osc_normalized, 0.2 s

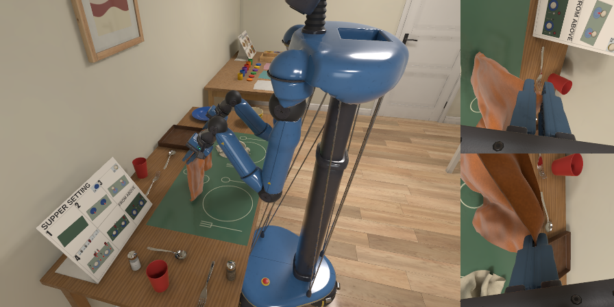R 476 -106 1060, 64 1 -77, 77 9 64, 3. L 464 164 1059, 62 0 -79, 79 0 62, 10. Base. Camera 53 1017 1719, 21 -80 -56, -97 -25 -1

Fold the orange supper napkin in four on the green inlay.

[0.095, -0.012, 0.025, 0.019, -0.019, -0.027, 1.00, 0.107, 0.011, 0.072, -0.001, -0.034, 0.000, 0.88, 0.000, 0.000, 0.000]
